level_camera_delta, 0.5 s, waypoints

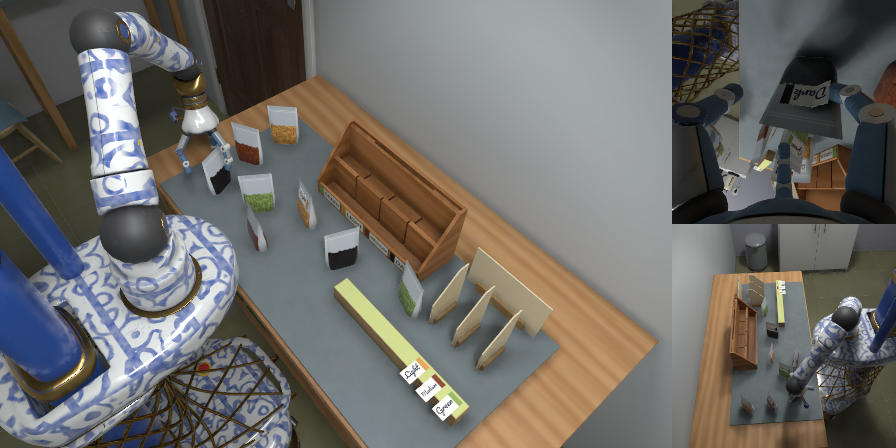R -329 953 940, 10 93 -36, 87 9 48, 102, tips 0 -58 147, 51 30 147, -52 30 147. Base. Camera 1078, 0 79 61, 100 0 0

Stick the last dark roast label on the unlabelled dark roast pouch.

R520504506507459496499t500500500i500499500m500500500 B500500500
